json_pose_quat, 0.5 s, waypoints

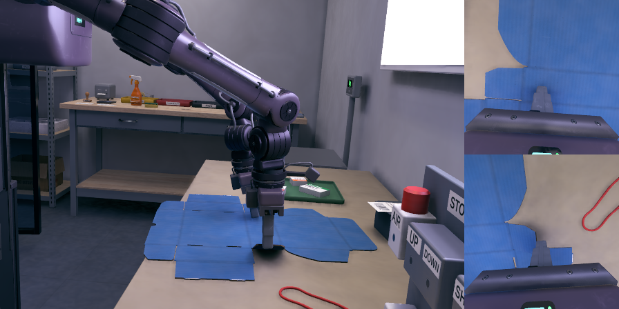R 561 -189 50, 5 -1 -100, 1 -100 1, 0. L 559 92 17, 24 1 -97, 1 -100 -1, 0. Base. Camera 439 -1074 408, 4 98 -20, 100 -3 6
{"right": {"position": [0.561, -0.189, 0.050], "rotation": [0.005, 1.000, 0.005, 0.026], "gripper": 0.000}, "left": {"position": [0.559, 0.092, 0.017], "rotation": [0.003, -0.993, -0.005, -0.122], "gripper": 0.000}, "base": [0.000, 0.000, 0.000]}

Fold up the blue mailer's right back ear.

{"right": {"position": [0.562, -0.200, 0.014], "rotation": [0.001, 1.000, 0.005, 0.026]}, "left": {"position": [0.558, 0.092, 0.010], "rotation": [-0.001, -0.993, -0.005, -0.120]}}
